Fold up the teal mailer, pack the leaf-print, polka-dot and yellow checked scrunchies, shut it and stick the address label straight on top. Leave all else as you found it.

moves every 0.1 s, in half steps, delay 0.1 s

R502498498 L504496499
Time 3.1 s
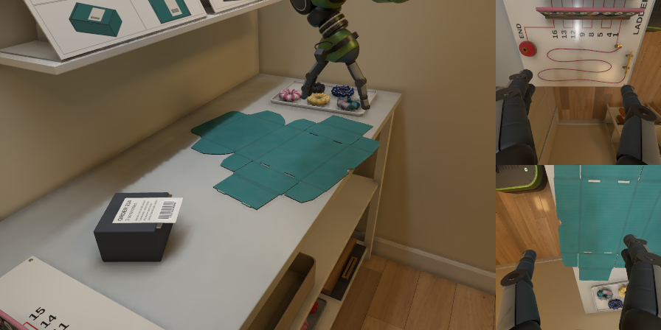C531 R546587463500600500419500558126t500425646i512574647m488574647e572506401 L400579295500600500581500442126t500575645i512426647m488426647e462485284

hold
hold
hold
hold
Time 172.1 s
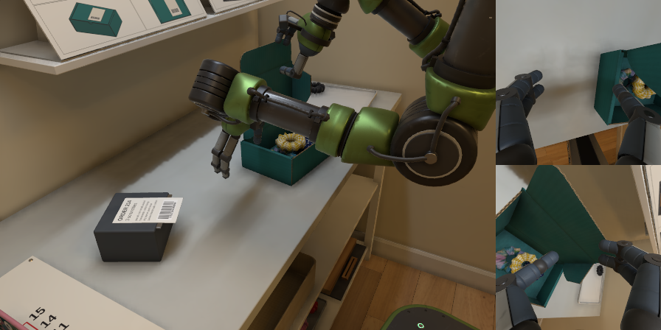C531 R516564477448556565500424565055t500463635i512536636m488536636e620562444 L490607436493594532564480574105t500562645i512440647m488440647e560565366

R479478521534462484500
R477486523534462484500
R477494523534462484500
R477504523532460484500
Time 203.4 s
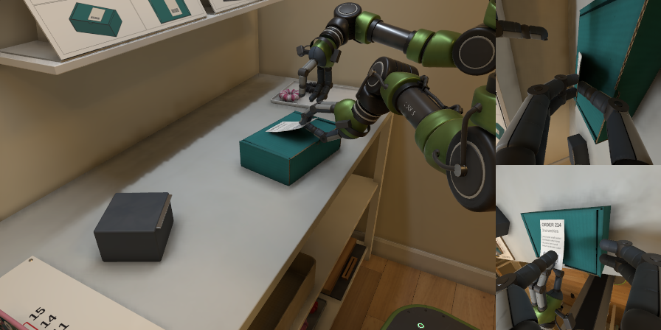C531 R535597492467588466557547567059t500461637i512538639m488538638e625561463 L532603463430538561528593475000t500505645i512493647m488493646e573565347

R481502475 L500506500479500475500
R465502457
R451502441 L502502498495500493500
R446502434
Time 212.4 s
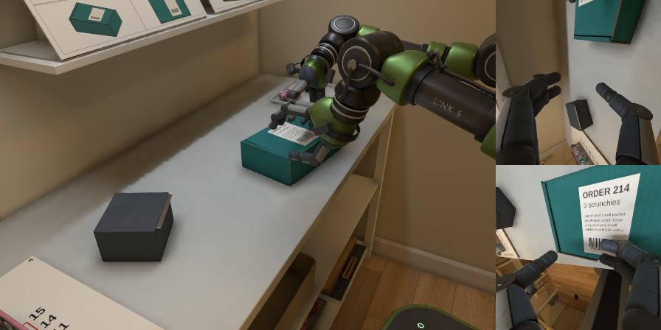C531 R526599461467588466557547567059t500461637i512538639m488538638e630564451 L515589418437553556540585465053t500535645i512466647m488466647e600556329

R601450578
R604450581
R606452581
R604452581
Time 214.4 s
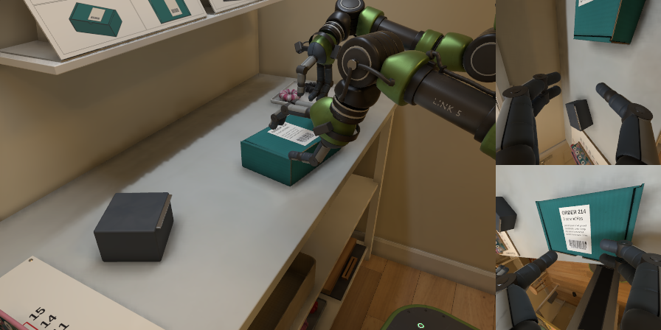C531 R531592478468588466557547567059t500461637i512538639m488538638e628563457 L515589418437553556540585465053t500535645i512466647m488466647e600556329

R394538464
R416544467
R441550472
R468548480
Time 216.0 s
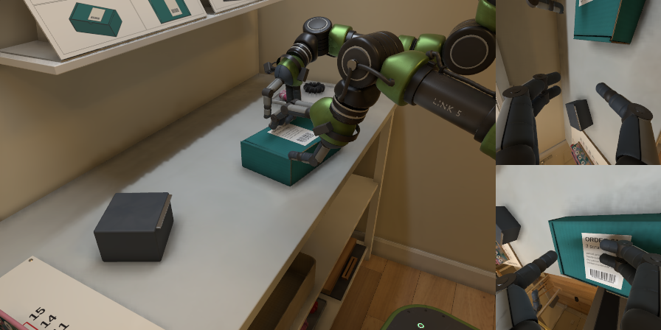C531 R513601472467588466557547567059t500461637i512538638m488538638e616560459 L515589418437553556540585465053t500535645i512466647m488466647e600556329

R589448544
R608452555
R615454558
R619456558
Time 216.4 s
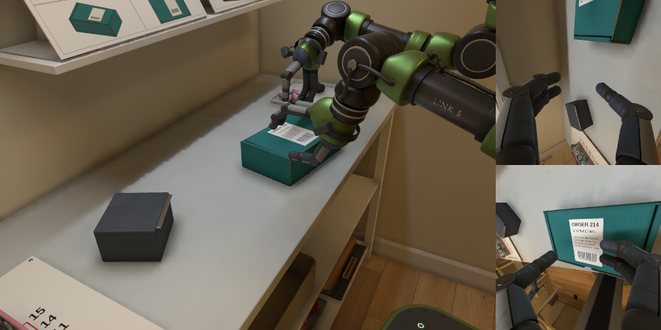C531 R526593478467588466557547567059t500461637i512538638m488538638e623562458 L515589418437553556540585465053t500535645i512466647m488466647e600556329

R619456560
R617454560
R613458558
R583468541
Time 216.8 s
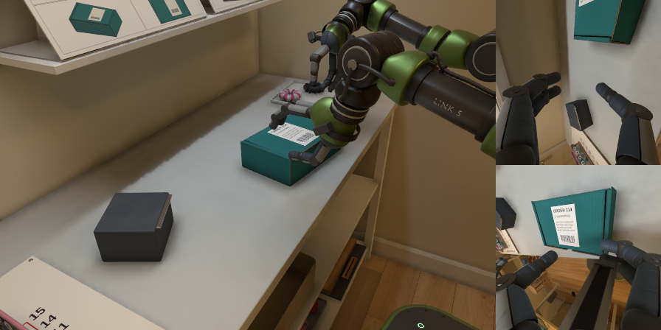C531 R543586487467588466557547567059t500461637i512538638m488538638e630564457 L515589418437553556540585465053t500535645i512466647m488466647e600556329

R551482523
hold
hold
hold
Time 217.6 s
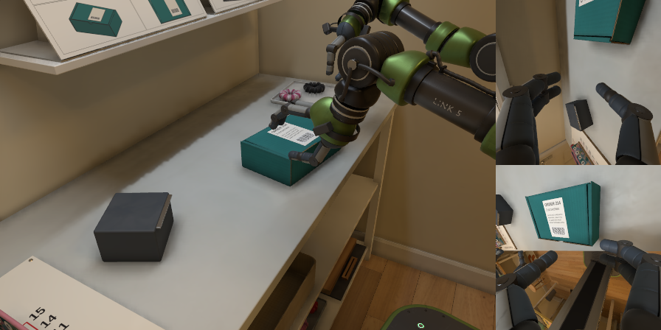C531 R552583491467588466557547567059t500461637i512538638m488538638e633564458 L515589418437553556540585465053t500535645i512466647m488466647e600556329

hold
hold
hold
hold
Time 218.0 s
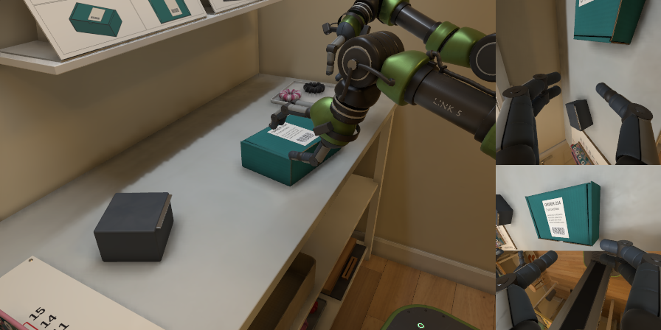C531 R552583491467588466557547567059t500461637i512538638m488538638e633564458 L515589418437553556540585465053t500535645i512466647m488466647e600556329

done
